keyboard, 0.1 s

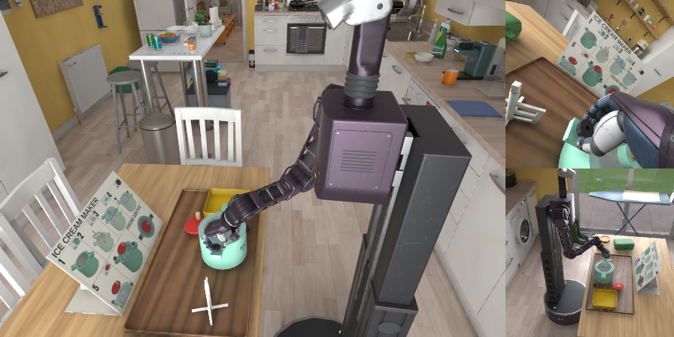R -135 800 736, 0 100 0, -97 0 25, 23, tips 12 20 104, 20 56 105, 5 55 105, -9 34 55, -18 33 50. Base. Camera 956, -1 56 83, 100 2 0

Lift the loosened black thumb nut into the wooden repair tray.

> q4 x17 thumb 1 2 -1 index 0 -2 -1 middle 0 -1 -1 ring 0 0 -2 little 0 0 -1
